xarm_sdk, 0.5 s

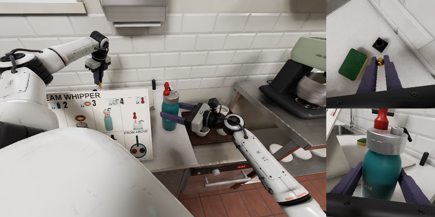R 433 303 1020, -15 97 -21, 99 16 0, 78. L 328 785 1029, -16 44 -88, 94 35 0, 17. Base. Head 43 41. Camera 131 57 1368, 55 51 -66, 68 -73 0
right.set_servo_cartesian([433.5, 302.9, 1020.0, -178.9, -77.8, 97.9])
right.set_gripper_position(515)
left.set_servo_cartesian([327.7, 784.8, 1029.1, -180.0, -27.8, 110.4])
left.set_gripper_position(110)
base.move(0.0, 0.0, 0.0)
head.move(42.7, 41.4)

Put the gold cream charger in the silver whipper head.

right.set_servo_cartesian([433.5, 303.1, 1019.9, -178.0, -77.8, 96.9])
right.set_gripper_position(444)
left.set_servo_cartesian([370.8, 652.4, 1074.4, -178.0, -25.3, 99.2])
left.set_gripper_position(77)
